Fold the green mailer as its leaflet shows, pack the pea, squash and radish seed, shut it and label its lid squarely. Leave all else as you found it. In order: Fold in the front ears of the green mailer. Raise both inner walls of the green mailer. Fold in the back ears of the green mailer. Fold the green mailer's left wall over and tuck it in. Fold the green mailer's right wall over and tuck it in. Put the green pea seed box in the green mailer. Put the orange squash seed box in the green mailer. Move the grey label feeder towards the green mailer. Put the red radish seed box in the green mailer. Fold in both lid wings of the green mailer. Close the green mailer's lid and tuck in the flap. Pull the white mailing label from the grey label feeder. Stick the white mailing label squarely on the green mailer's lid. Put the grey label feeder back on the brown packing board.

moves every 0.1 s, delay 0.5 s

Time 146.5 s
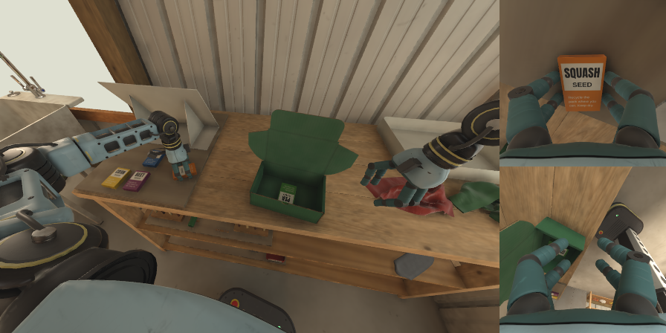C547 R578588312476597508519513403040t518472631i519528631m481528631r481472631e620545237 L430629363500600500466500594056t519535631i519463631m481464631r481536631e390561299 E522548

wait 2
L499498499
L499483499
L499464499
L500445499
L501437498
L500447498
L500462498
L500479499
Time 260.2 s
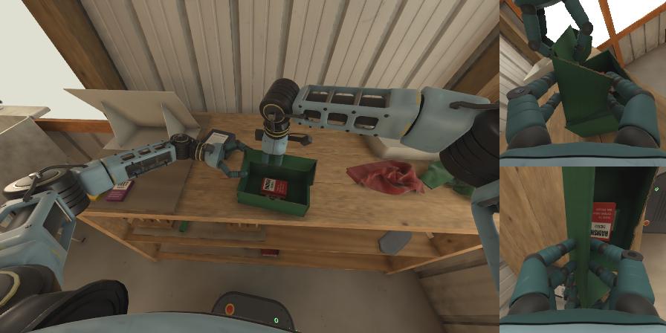C548 R516594346505597524480525405014t518484629i519514628m481513628r481484629e576532290 L494601348597517484478550416062t518538631i519460631m481460631r481540631e398572296 E510548

Ri500497500m500499500r500503499 L499500499t500502500i500498500m500498500r500502500
Ri500496499m500497499 L498500499t500504500i500497500m500497500r500504500
Ri500495499m500496499 L497499499t500510500i500493500m500493500r500508500
Ri500495499m500496499 L495499500t500510500i500491500m500491500r500508500
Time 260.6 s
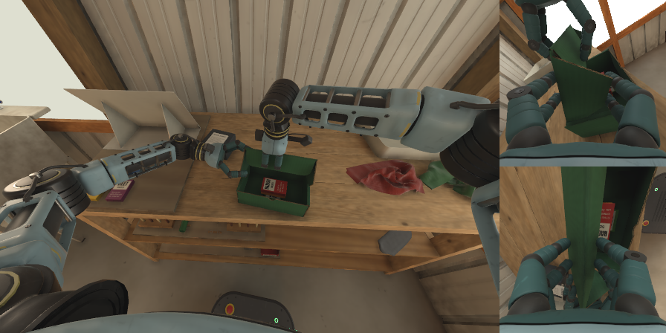C548 R516594346505597524481525405036t518476632i519528632m481527632r481475632e576532290 L494601348597517484478550416061t518537631i519460631m481460631r481539631e398572296 E510548

Ri500495499m500496499 L491499501i500492500
Ri500495499m500496499 L483499503i500498500m500498500
Ri500495499 L474500505i500501500m500501500
Rt500501500i500495499 L464500507i500502500
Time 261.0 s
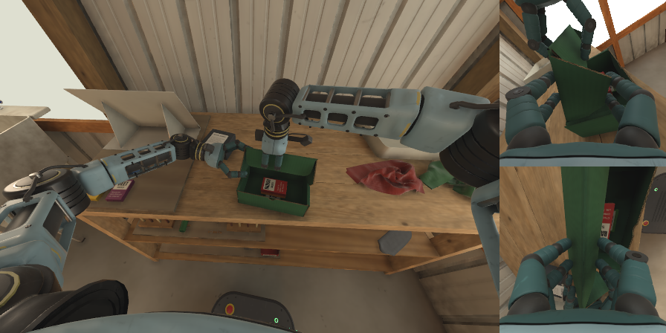C548 R516594346505597524481525405033t518477631i519527632m481526632r481477631e576532290 L494601348597517484477550417071t518542631i519455631m481455631r481543631e398572296 E510548

R500503496503500500500i500495500m500497500r500503500 L459497508t500491500i500509500m500509500r500490500
R499508489510500498500t500502500m500497500 L458490508t500489500i500512500m500512500r500488500
R498513483516500497500i500495499m500497500r500504499 L459483507t500489500i500512500m500511500r500488500
R497515481518500496500i500496499 L460477507t500489500i500512500m500511500r500488500
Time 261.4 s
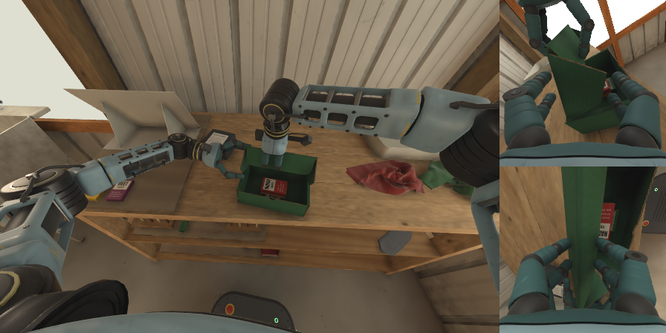C548 R516594346505597524481525405032t518477631i519524631m481524631r481476631e576532290 L490601349597517484477550417084t518549631i519449631m481449631r481548631e396572295 E510548

R498515483517500497500t501503500r500505499 L465478506t500488500i500512500m500512500r500488500
R498514485516500497500 L476484504t500488500i500512500m500512500r500488500
R499514487515500497500r500506499 L488491502t500494500i500511500m500511500r500495500
R499514488515500497500t500504499 Lt500495500i500505500m500506500r500495500
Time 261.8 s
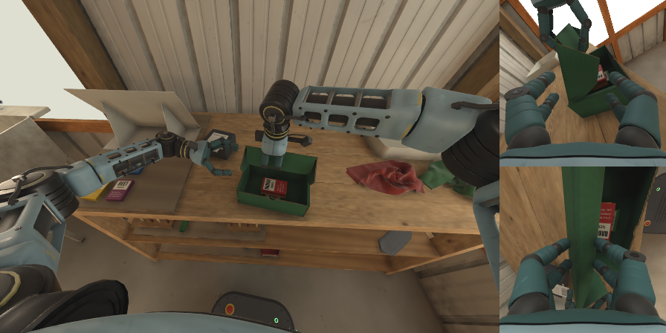C548 R515595344507595531481532407030t518476631i519522631m481522631r481476632e578530289 L477599352597517484478550417063t518539631i519460631m481460631r481538631e393570292 E510548

R499515488515500497500i500497499m500499500r500506499 Lt500497499i500502499m500502499r500497499
R500515489515500497500r500506499 Lt500493498i500507498m500507498r500491498
R500515489514500497500r500506499e488499503 Lt500499500i500502500m500502500r500499500
R500515490514500497500 Lt500501501
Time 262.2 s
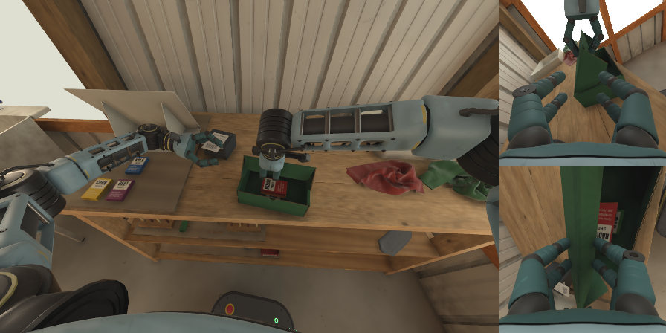C548 R515598341510588546482547414029t519476632i519522631m481522631r481476631e578529289 L468594353597517484478550417039t518526632i519471631m481471631r481527631e391567291 E510548

R500515491514500497500r500506498 Lt500503501
R500516491515500497500m500499499
R500514490510500498500t500502499i500498499m500500499
R499510487497500501500r500505499
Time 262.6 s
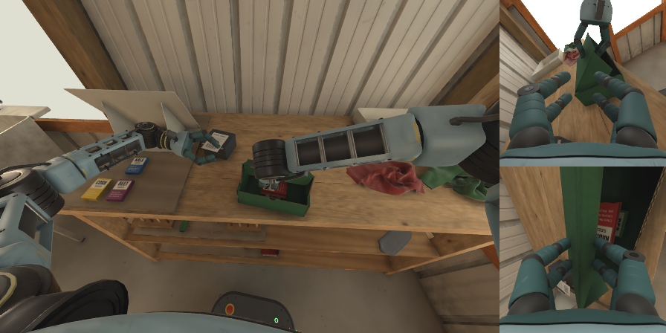C548 R514603338513578561484562424029t519477631i519522631m481522631r481477631e576528289 L467594354597517484477550417026t518520630i519478630m481478630r481521630e391567291 E510548

R499505485484500503500t500497499i500503499m500505499r500500499
R499502485474500506500t500496499i500503499m500506499r500499499
R498501487470500507500t500493500i500506500m500509500r500495500
R498501488470500507500t499494500i500505499m500507500r500497499
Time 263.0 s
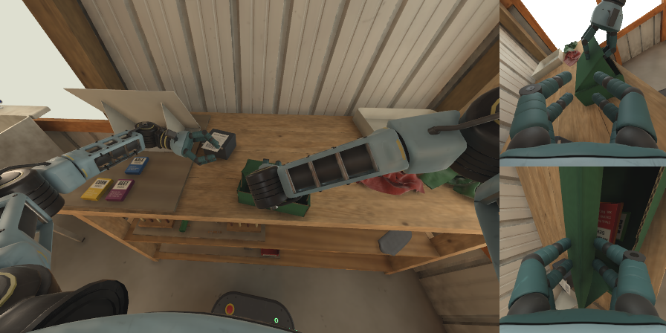C548 R514607336515568572486573434029t519477631i519523631m481523631r481477631e571529291 L467593354597517484477550417030t518523631i519477631m481477631r481523631e391567291 E510548

R497501488471500507500t499495500i500505499m500507500r500497499
R497502488472499507500t500497500m500502500
R497504487473499507500i500501500r500501500
R498507488474500506500t500505500i500492500m500492500r500508500
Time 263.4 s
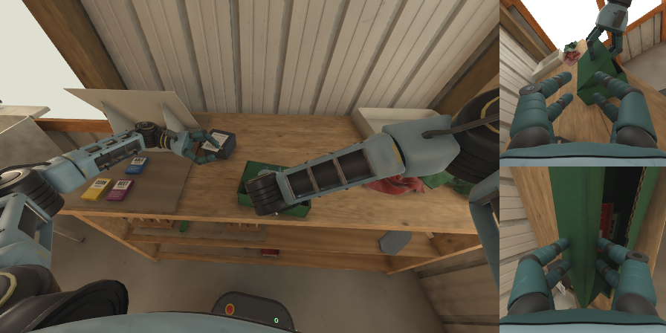C548 R513608332513579560484562423039t519472630i519528631m481528630r481472631e575530290 L467593354597517484477550417030t518523631i519477631m481477631r481523631e391567291 E510548

R499509488476500505500t500507499i500490499m500490499r500510499
R499511490477500505500t500507499i500491499m500491499r500510499
R499510491481500504500t500508499i500491499m500490498r500511498
R500509494487500503500t500507500i500491499m500491499r500512499
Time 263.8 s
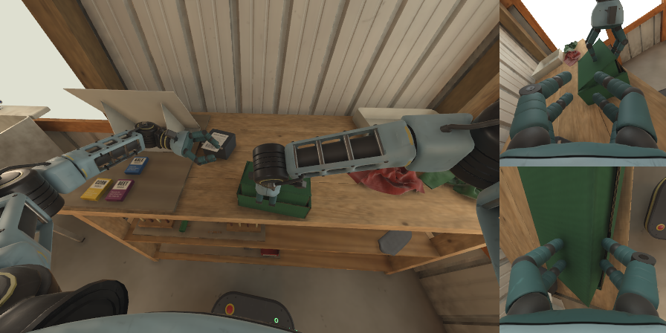C548 R512609328507594534481535408053t518465631i519534630m481535631r481466630e579533290 L467593354597517484477550417030t518523631i519477631m481477631r481523631e391567291 E510548

R501507496t500502500i500499500m500498500r500505500
Rt500496502i500508502m500508502r500493502
R502496500498500500500t500492502i500511502m500511502r500489502
R505477504499500501500t500492501e503490497
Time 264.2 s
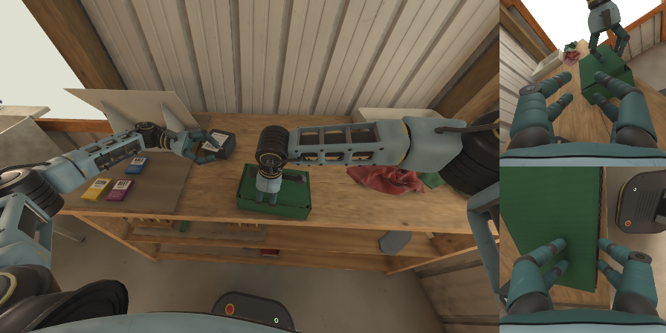C548 R511612325502600509480509402038t518471630i519525630m481526630r481471630e579539291 L467593354597517484477550417030t518523631i519477631m481477631r481523631e391567291 E510548

R511462513498500503500t500509500i500490500m500489500r500510500e506485495
R520454525497500505500i500488500m500488500r500512500
R529456535496500507500t500513500i500488500m500488500r500513500
R535461544495499508500t500512500i500489500m500489500r500511500
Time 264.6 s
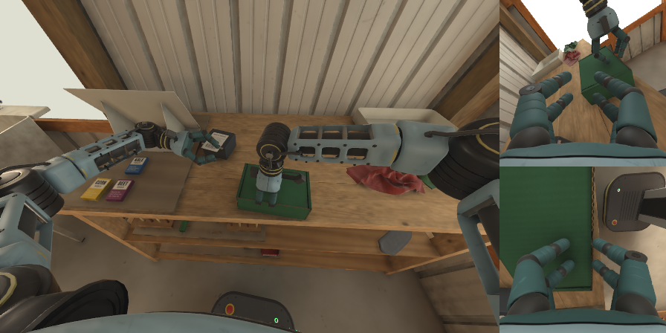C548 R511613323500600500480500402039t518472631i519527631m481527631r481473631e579541292 L467593354597517484477550417030t518523631i519477631m481477631r481523631e391567291 E510548

R537466547494499509500t500504499i500494498m500493498r500506498
R536470546494499509500t500503500i500498500m500497500r500503500
R532475540495500508500t500503499i500497499m500497499r500504499
R524481529497500506500t500507498i500491497m500491497r500509497
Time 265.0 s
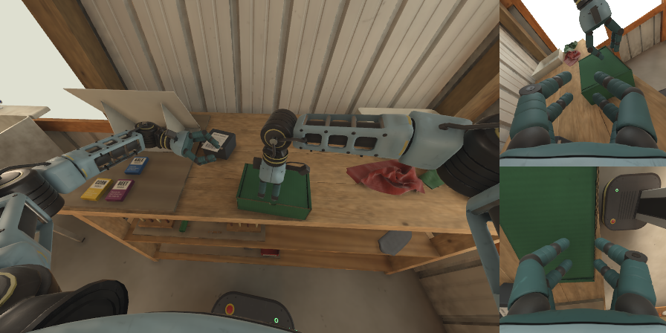C548 R515604328497600498480497402025t518479631i519520631m481520631r481480631e582537290 L467593354597517484477550417030t518523631i519477631m481477631r481523631e391567291 E510548

R515488518t500501500i500500501m500499500r500501500
Rt500503499i500496499m500495499r500504499
Rt500499501i500502501m500502501r500498501
R502499500t500503499i500494498m500495498r500505498
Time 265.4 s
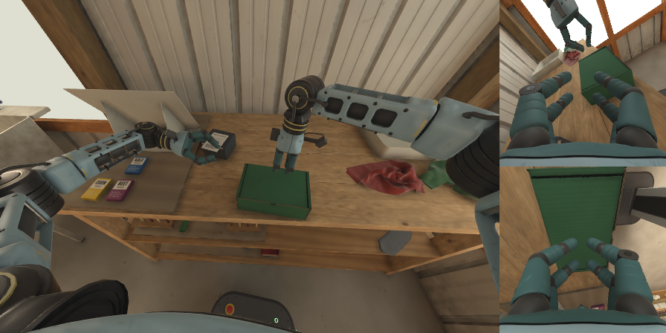C548 R526592344487599490482488402010t518487631i519513630m481513631r481488631e582538290 L467594354597517484477550417030t518523631i519477631m481477631r481523631e391567291 E510548

Rt500499501i500502501m500503501r500497501
Rm500503502r500497502
hold
Ri500502501m500502501r500498501
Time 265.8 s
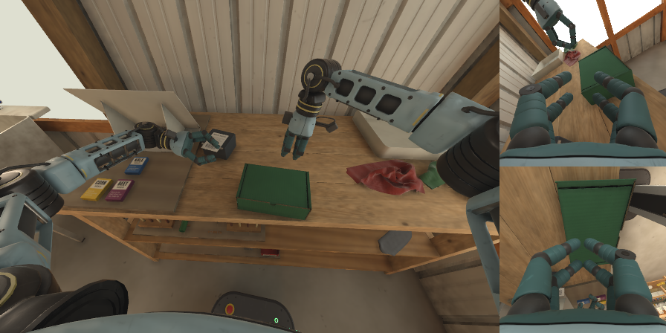C548 R529589348484598489482486403003t518490630i519509630m481508629r481492629e581538290 L467593353597517484477550417030t518523631i519477631m481477631r481523631e391567291 E510548

hold
L501499498
L502499498
hold
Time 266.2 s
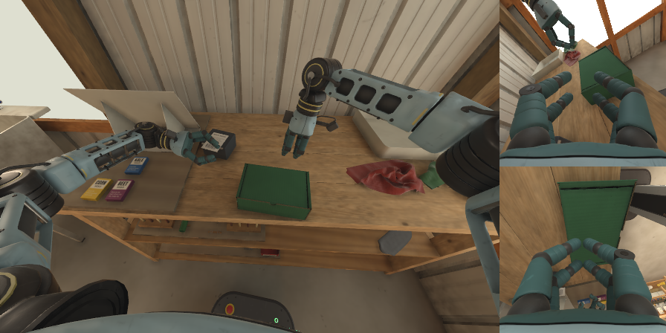C548 R529589349484598489482486403004t518490631i519510630m481510631r481490631e581538290 L467593354597517484477550417030t518523631i519477631m481477631r481523631e391567291 E510548

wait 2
L506517506509488507500t500498500i500502500m500502500r500498500
L510535513519476514500t500496499i500505499m500506499r500495499
L512551519527466520500t500499500i500501500m500501500r500499500
L508556521531462522500t500499500r500499500
L498550521534461522500i500499500m500499500
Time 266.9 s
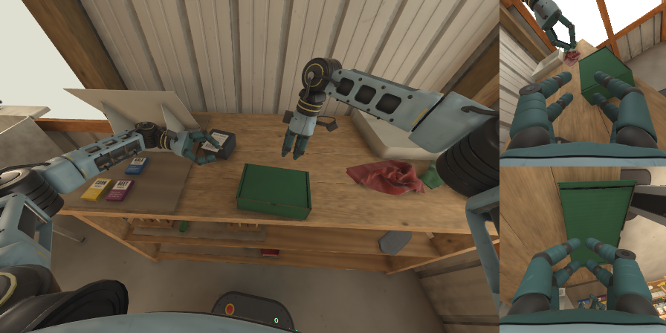C548 R529589349484598489482486403005t518489631i519511631m481511631r481489631e581538290 L468593353597518484478550417030t518523631i519477631m481477631r481523631e391567291 E510548

L487540521535461522500
L474517518535461523500
L464494515534461523500e488479486
L458474511532462523500t500501500e488474487
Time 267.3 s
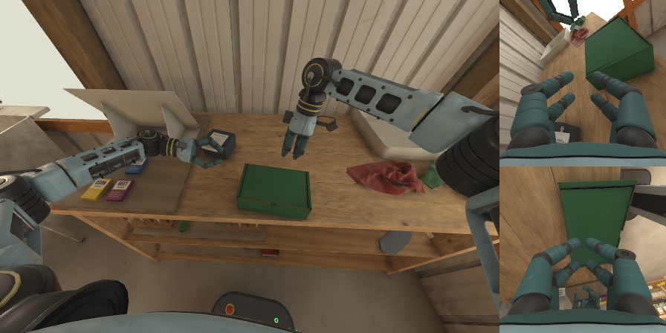C548 R529589349484598489482486403005t518489631i519511631m481511631r481489631e581538291 L471609360591535522492568427026t518521631i519479631m481479631r481521631e386567285 E510548

L456468508528465522500e491483488
L464472504520472518500
L475480502513481513500
L486488501507489507500
